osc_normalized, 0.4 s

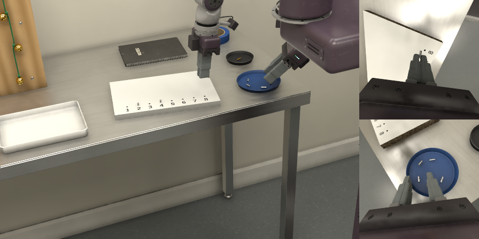R 361 103 47, 31 61 -73, 89 -46 -1, 34. L 388 300 87, 3 9 -99, -100 -1 -3, 4. Camera -1006 836 855, 81 -26 -52, -34 -94 -6

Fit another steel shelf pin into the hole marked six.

[0.000, 0.000, 0.000, 0.000, 0.000, 0.000, 0.27, -0.002, 0.229, -0.023, 0.440, 0.017, -0.044, 0.90]
